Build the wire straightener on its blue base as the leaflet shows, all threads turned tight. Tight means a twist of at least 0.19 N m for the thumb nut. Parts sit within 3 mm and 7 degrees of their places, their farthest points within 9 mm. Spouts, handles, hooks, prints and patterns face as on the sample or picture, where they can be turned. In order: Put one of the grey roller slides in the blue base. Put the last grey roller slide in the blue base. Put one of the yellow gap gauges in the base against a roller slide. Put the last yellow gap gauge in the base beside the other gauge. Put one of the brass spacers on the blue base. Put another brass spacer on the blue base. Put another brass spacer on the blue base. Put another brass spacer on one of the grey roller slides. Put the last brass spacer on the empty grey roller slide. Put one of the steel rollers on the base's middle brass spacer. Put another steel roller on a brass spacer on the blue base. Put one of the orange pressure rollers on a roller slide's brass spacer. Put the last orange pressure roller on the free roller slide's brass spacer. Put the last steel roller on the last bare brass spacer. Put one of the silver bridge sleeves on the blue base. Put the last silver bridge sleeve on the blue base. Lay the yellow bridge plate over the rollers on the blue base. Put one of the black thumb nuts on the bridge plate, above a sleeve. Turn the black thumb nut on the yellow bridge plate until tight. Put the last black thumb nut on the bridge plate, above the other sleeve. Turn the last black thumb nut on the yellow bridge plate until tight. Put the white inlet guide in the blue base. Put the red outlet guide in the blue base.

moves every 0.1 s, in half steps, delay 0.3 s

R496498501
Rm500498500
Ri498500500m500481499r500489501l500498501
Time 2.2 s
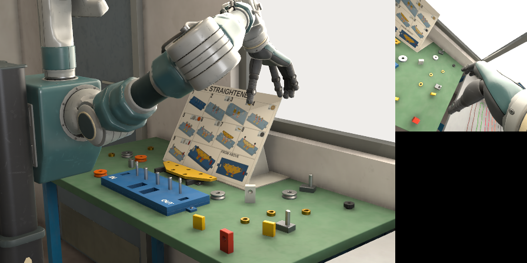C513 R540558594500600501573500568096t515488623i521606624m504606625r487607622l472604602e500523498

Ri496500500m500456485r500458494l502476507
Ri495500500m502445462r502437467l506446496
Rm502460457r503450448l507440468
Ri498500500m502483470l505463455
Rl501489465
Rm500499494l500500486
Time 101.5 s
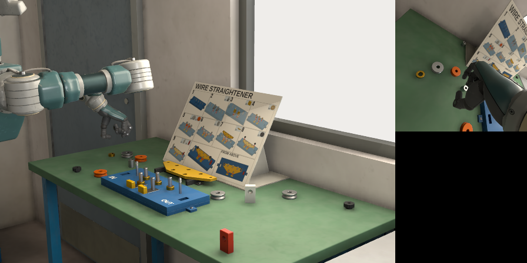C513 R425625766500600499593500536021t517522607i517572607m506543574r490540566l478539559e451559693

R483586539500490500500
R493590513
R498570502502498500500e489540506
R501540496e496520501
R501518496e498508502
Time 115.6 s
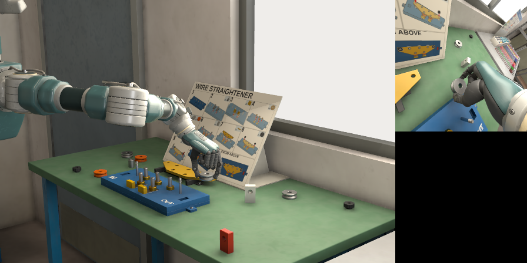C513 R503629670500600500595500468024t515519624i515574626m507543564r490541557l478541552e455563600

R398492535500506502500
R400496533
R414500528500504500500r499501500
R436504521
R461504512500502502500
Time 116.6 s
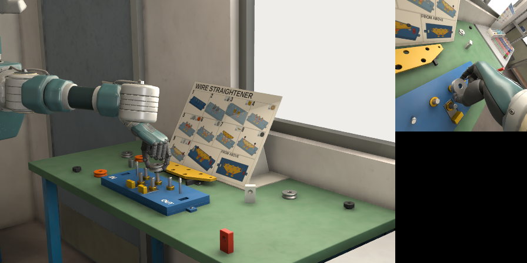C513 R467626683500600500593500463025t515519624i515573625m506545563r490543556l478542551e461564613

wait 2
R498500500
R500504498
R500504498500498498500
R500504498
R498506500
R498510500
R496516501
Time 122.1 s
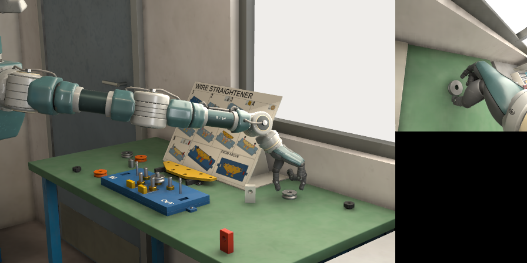C513 R567639665500600499600500505036t515512624i515582625m506543574r490540566l478539560e465573636

hold
R492496500
R490496500
R490494500
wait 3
R495510497
R495522495t500503500i500497500
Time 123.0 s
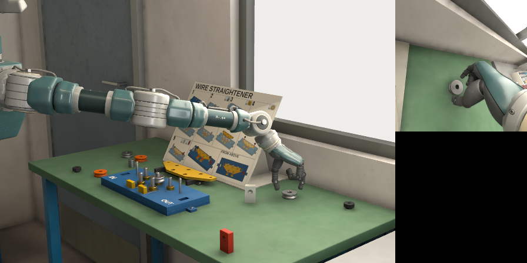C513 R567639666500600499600500505036t515512624i515582625m506543574r490540566l478539560e465573635

R495528497t500505500i500495500
R496520501i500495500
R494510501t500504500i500495500
Rt500504500i500495500
Rt500504500i500495500
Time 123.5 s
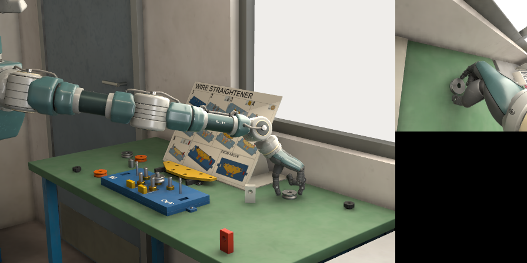C513 R567643665500600499600500505031t515515624i515578625m506543574r490540566l478539560e465575637

Rt500504500i500495500
Rt500501500i501498500
Rt500507499i501492499m500500499r500500499l501500499
Rt501514497i502485497m500500497r500500497l501500497
Rt501519496i502481496
Rm500500497r500500497l501500497
R492490500t501519496i502480495m500500497r500500497
R492476500m500500497l500500498
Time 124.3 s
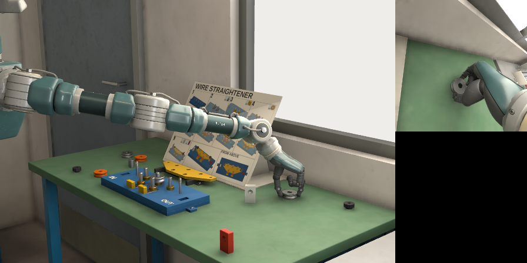C513 R567644665501600499600500505023t515520624i515573625m507543572r490540564l479540558e465576638

R484452500502498500500m500500497r500500497l500500498
R465428500502496500500m500500497l500500498
R441422499500492500500m500500497r500501497l500501498e490446406
R414438501500490500500
R394460505500486500500m500501498r500501498l500501498
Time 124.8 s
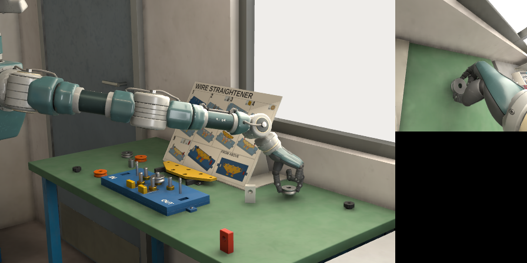C513 R566639665500600500600500506023t515520624i515573625m507543567r490540560l479540554e465573634

R384476507500484500500
R382484507500484502500
R382488505500484502500m500501499r499501499l500501499
R382490505502482502500
R382490507502482502500
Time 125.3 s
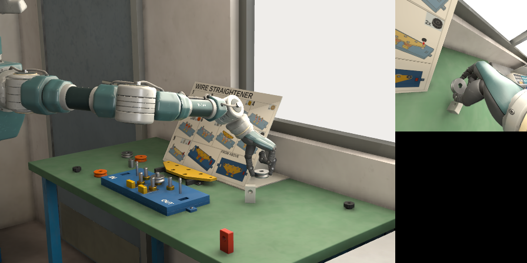C513 R543627666501600500599499516023t515520624i515573625m507544564r490541557l478541551e459564608

R382492507500484502500m500500499r500501499
R384492507500484502500
R384494505500482502500
R382496505500482502500
R382498505500484502500
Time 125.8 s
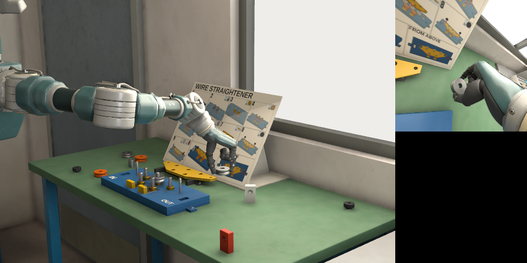C513 R517625668501600500596499528024t515520624i515573625m507545563r490542556l478542551e449562591

R386498507500484502500
R398498506500486500500e472500471
R421502503500488500500e478502479
R449504501502492502500e485502486
R475504503e495500495
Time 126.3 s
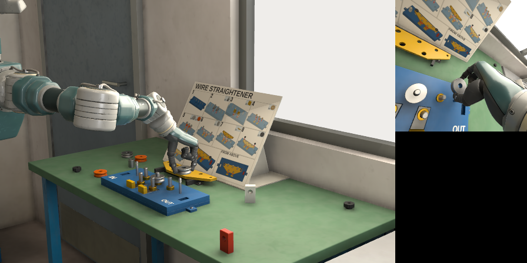C513 R486625669500600500590500543024t515520624i515573625m507545562r490543556l478542551e440561581

R489504502e498500498
Re500500500
hold
hold
hold
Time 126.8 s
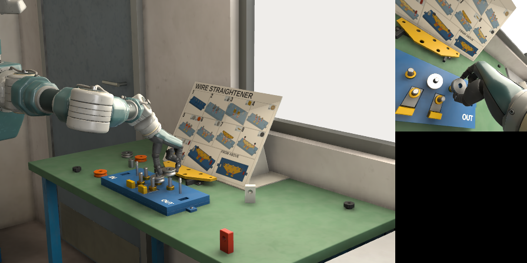C513 R477626670499600500588500547024t515520624i515573625m507545562r490543556l478542551e436561578

hold
hold
R498498500
R500500500
R502500500
hold
R498498500
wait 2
R498502500498500498500
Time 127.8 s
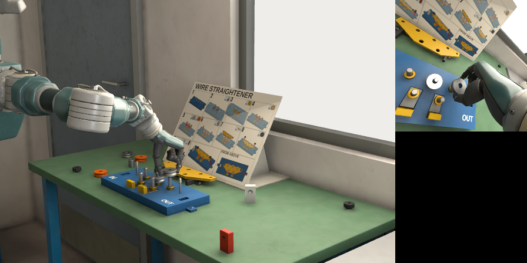C513 R477626670499600500588500547024t515520624i515573625m507545562r490543556l478542551e437561578

R498504500497500497500
R498508500497500497500
R498512500
R498518500
R496522501
R496524501
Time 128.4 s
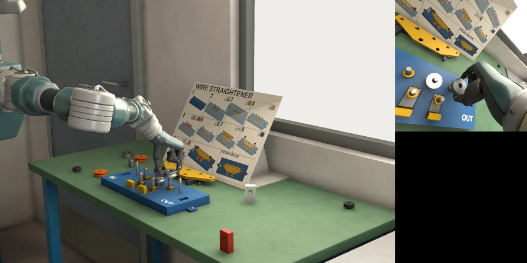C513 R477627669501600499588500547024t515520624i515573625m507545562r490543556l478542551e437561579

R496524501
R498518500
R498512500t501514497i502485497
Rt501505499i501495499
R496502501t500499500i500501500
